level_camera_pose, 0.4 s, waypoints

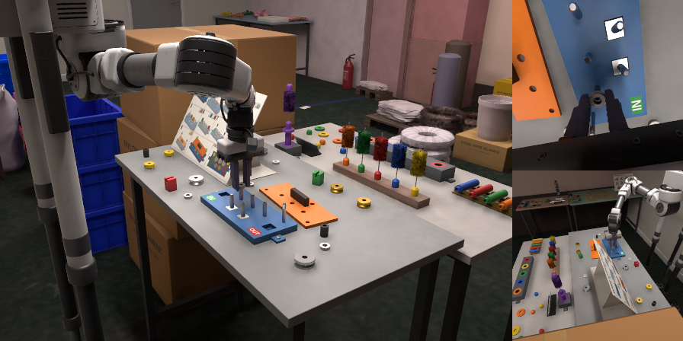R -39 485 1103, 0 100 0, -84 0 -54, 22. Base. Camera 550, 0 38 93, 100 0 0
R490621526500600500416500446022 B500500500

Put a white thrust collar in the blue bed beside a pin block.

R490629526500600501417500445000 B501501500
